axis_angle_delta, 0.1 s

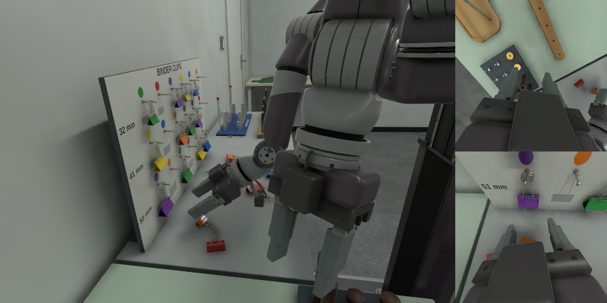R 506 164 62, 81 8 -58, 18 -98 12, 67. L 281 453 191, 17 20 -97, 77 -64 0, 53. Base. Camera 310 678 425, 19 -90 -39, -98 -19 -5

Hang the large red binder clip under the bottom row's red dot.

right position: -2.0 -1.7 -0.2; rotation: -0.44 0.34 0.83 16.8
left position: 0.0 0.0 0.0
